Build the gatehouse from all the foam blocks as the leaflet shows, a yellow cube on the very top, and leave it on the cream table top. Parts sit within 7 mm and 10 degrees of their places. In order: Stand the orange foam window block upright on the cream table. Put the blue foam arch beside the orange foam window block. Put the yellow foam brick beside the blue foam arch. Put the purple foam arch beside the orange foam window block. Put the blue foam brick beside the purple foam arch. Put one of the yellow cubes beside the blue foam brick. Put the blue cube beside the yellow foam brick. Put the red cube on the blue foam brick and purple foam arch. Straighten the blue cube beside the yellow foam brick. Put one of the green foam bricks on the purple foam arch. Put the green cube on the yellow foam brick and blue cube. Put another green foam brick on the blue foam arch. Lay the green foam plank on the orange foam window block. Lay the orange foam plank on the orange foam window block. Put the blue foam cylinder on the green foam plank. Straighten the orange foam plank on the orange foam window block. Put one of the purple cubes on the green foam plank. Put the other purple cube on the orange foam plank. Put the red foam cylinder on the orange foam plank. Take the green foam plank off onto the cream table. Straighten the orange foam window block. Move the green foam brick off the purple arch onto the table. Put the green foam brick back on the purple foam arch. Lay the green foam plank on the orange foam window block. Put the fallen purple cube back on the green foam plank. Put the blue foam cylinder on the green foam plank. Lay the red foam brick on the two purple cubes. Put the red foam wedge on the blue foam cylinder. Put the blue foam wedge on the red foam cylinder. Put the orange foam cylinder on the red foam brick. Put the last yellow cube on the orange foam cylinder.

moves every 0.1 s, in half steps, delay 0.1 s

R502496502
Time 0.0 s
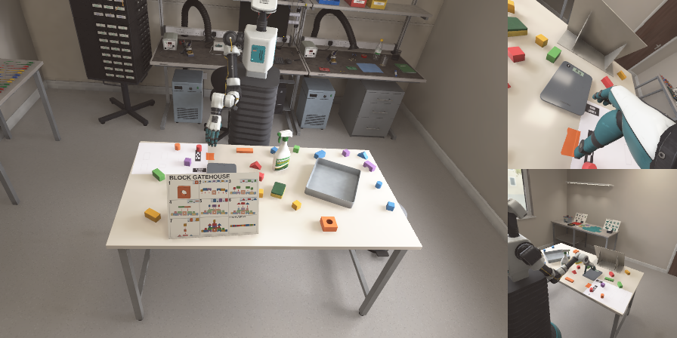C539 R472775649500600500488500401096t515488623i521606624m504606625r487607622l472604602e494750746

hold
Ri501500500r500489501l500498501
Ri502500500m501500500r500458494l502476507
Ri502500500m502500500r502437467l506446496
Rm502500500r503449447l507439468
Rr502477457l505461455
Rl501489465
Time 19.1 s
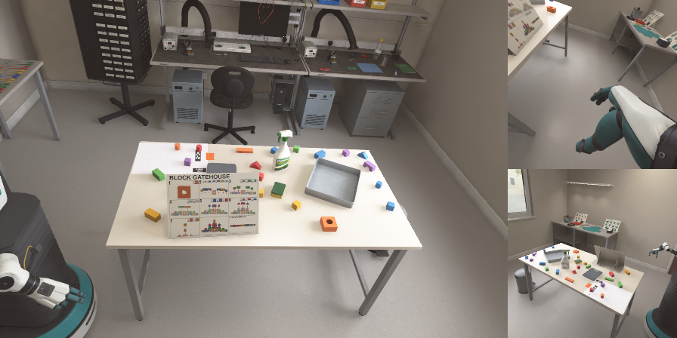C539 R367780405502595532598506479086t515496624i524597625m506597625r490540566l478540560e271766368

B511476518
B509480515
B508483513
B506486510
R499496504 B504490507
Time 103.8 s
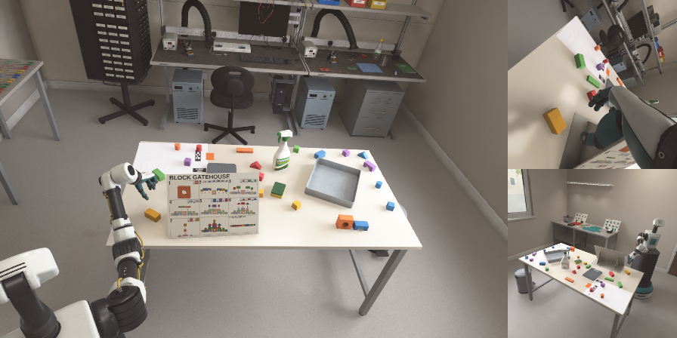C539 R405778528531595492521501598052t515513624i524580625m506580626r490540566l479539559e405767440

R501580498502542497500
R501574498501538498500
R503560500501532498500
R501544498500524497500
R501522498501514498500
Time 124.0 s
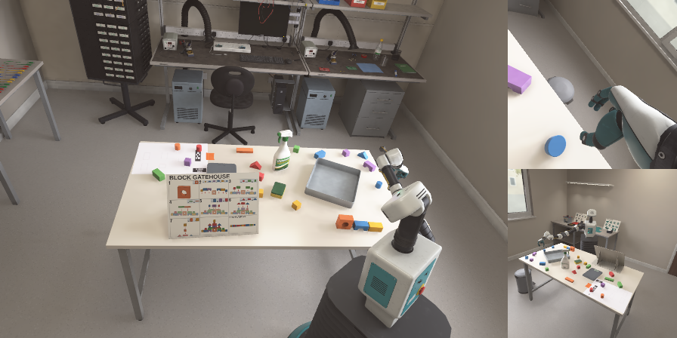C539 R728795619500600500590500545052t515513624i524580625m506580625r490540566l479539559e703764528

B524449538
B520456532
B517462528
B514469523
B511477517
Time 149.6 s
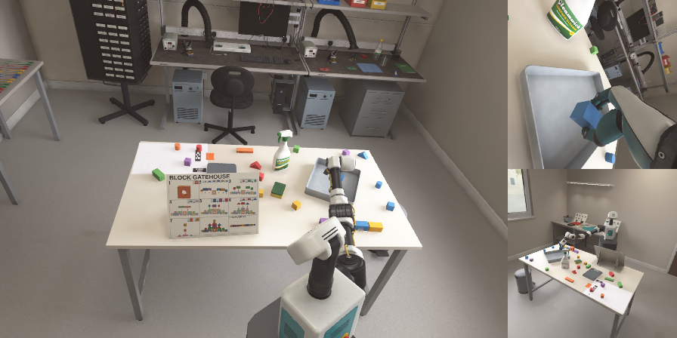C539 R640783584534594508476500597031t515522624i524568626m506568625r490542556l478542551e609747481

B510570456
B510567458
B510563460
Rt502512498i499493498 B509559462
B508555465
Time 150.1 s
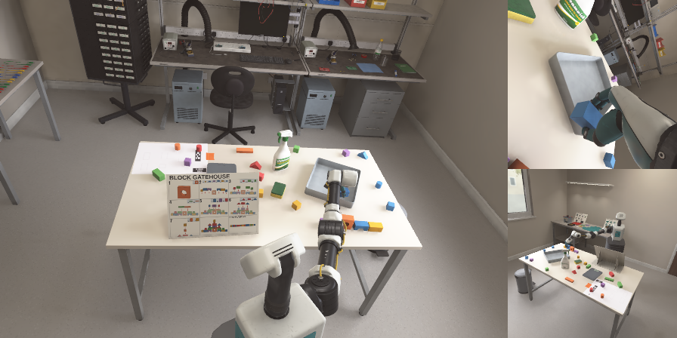C539 R640783554535594503492500600031t515522624i524568625m506568625r490542556l478542551e594747459

B507551468
B506545472
B505540475
B505533479
B504527483
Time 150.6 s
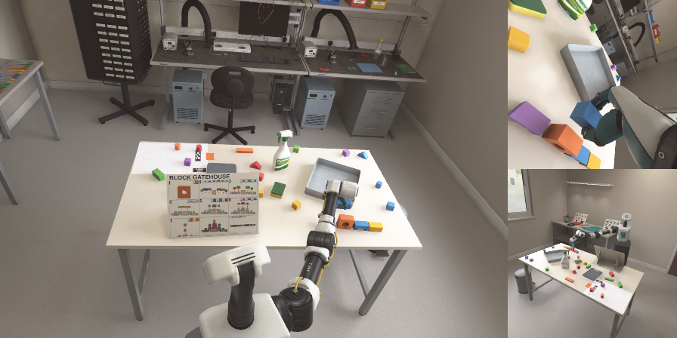C539 R637783538535594500500500600031t516522624i524567625m506567625r490542556l478542551e583747446

B503521487
B501514491
B501507495
hold
hold
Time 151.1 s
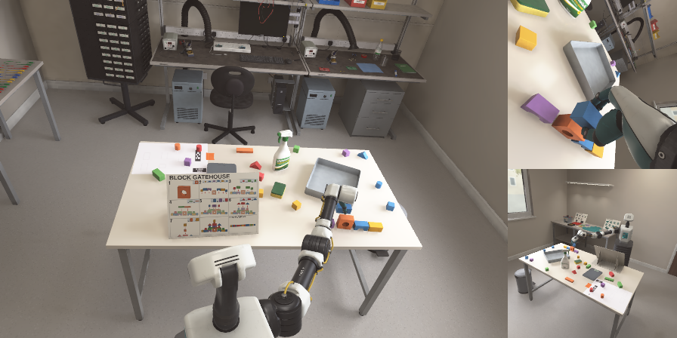C539 R637783532535594499503500600031t516522624i524567625m506567625r490542556l478542551e579747442

hold
hold
hold
hold
hold
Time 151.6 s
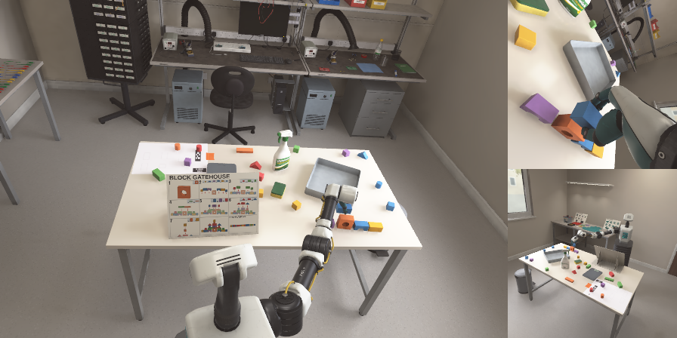C539 R637783533535594499503500600031t516522624i524567625m506567625r490542556l478542551e579748442

hold
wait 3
R474504494t500512498m500496499
R449514492
R419528491500498500500
R404532491
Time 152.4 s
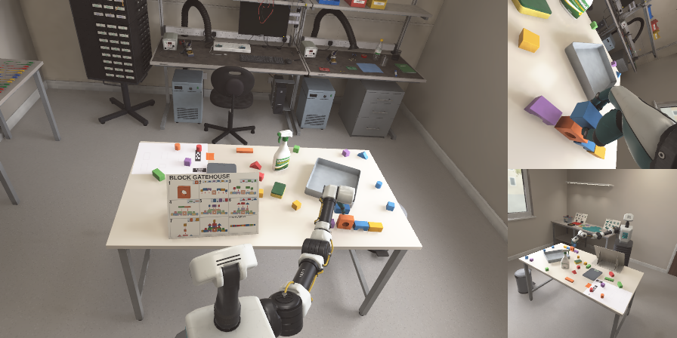C539 R631785532535594499503500600031t515522625i524567625m507568625r490542556l478542551e580758438

R393536491499498502500
R391538492
R397542492
R412548492
R446554495
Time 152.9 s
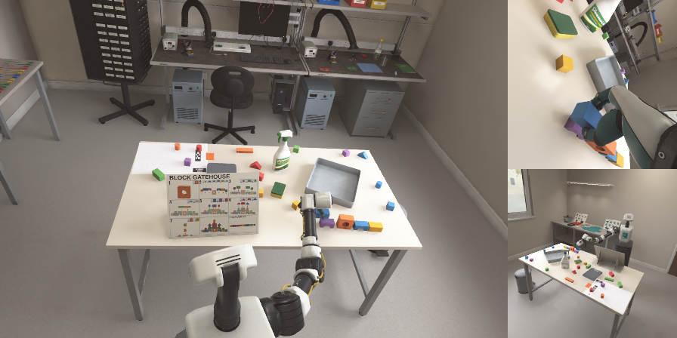C539 R607795531535594499502500600031t515522625i524567625m507568625r490542556l478542551e574774433

R478556495
R499548497
R502536496
R501524498
R499516497
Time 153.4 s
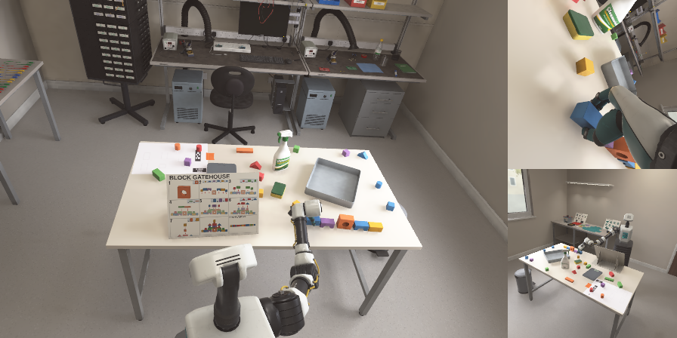C539 R603807531534594499502501600031t515522625i524567625m507568625r490542556l478542551e572778431

hold
Rt502512498
R499496497
hold
hold
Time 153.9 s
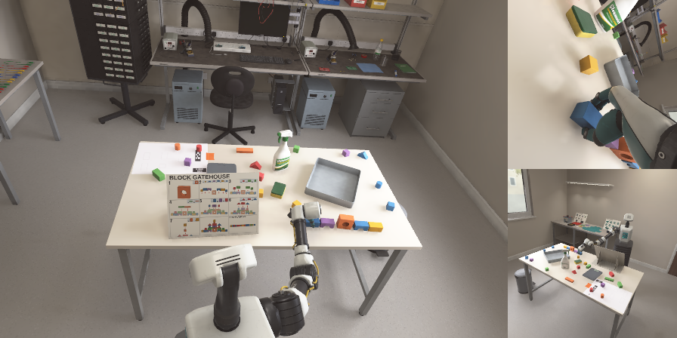C539 R603809531534594499502501600031t515522625i524567625m507568625r490542556l478542551e572778430

hold
hold
R500496500
hold
R500496500
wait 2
Rt501510498i499495499m500496499
Rt500504500i500498500m500499500
Rt500499500i500501500m500501500
Rt500497500i500503500m500503500
R499496497t500495500i500505500m500505500
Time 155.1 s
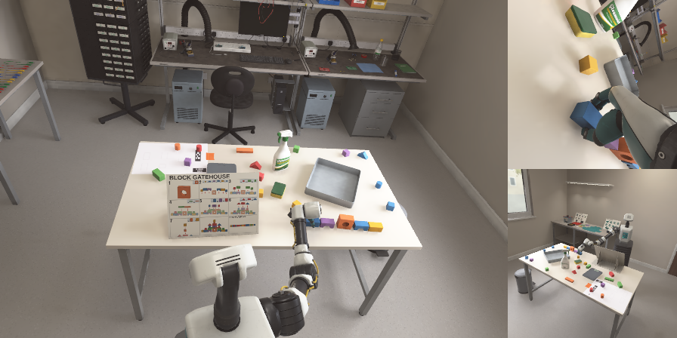C539 R603809532534594499502500600034t515520625i524569625m507569626r490542556l478542551e572778431

Rt500490500i500511500m500511500r500498503l500499501
Rt500494500r500498506l500498505
Rr500498506l500499504
Rt500501500r500500503l501499506
Rr500500502
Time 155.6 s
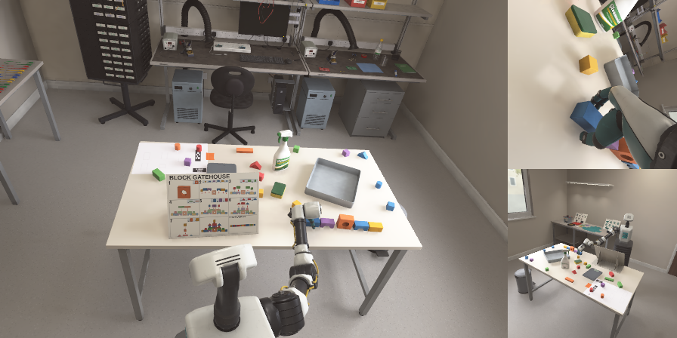C539 R603809532534594499502501600052t515513625i524580626m507580626r490540562l478540555e572778431

R499494497r500500502l501499504
R499480497r500500502l500500502
R499464497r500500502
R496450500501494498500r500500502
R491444505502488494500
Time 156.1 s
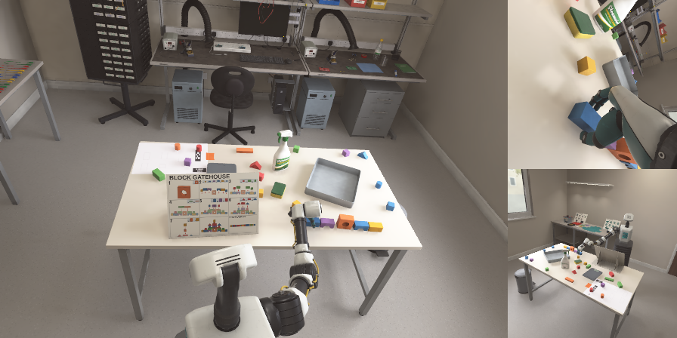C539 R603806532534594499502500600051t515514625i524580626m507580626r490540565l479539559e572777432

R483450519504478491500
R474462532506470485500
R465480542507466483500
R462488545508464482500
R462492545508464482500
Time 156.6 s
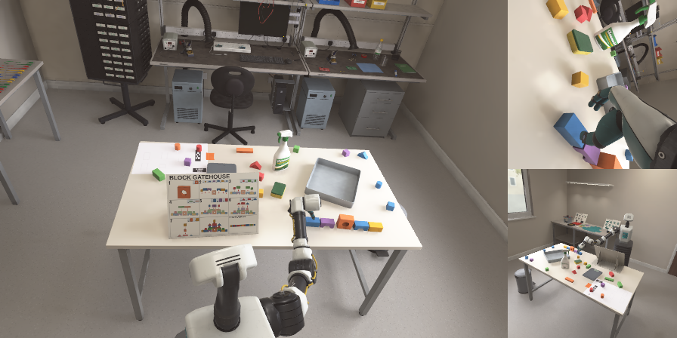C539 R597797540544589512478498597051t515514625i524580626m507580626r490540566l479539559e568773436

R463494543508464482500
R463494543507462483500
R465494544507462483500
R465492542507464483500
R469494539507468483500
